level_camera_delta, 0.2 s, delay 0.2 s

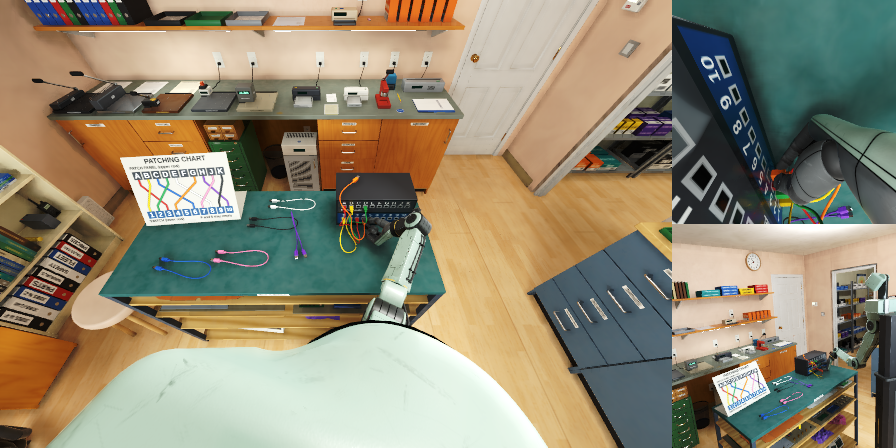R 130 761 604, -69 18 70, -1 97 -25, 0, tips 18 45 148, 22 69 151, 8 53 77, -13 50 69. Base. Head 30 52. Camera 1677, 0 79 62, 100 0 0

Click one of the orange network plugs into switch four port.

R498498512489502499500t505531487i506464483m500501500r500502499 B500500500 E500500
